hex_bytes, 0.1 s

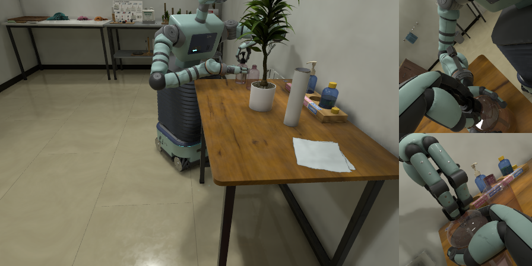R 256 379 1386, 70 21 68, 70 -1 -71, 34, tips 16 18 103, 20 65 103, 5 63 105. L 243 324 1369, 0 100 0, 98 0 20, 22, tips 14 -23 104, 20 -57 105, 6 -57 105. Base. Camera 1180, 1 49 87, 100 -2 0

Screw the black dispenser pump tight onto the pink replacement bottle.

7FF8007FA800800800C2D8008008008008008008008008008008008008077FF825E537FF8488138067D480C8007DA80D800800800
